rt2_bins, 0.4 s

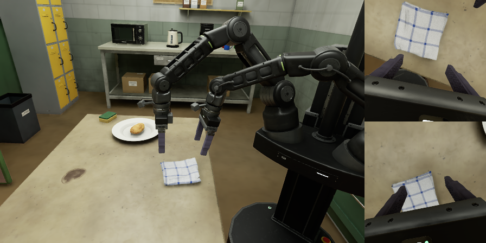R 449 -485 117, 0 1 -100, -66 -75 -1, 90. L 337 -367 118, 15 -13 -98, -60 -80 2, 100. Camera 977 112 618, -66 -61 -44, -69 72 4

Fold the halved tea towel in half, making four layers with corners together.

1 128 128 128 128 128 128 47 128 128 128 128 128 128 22
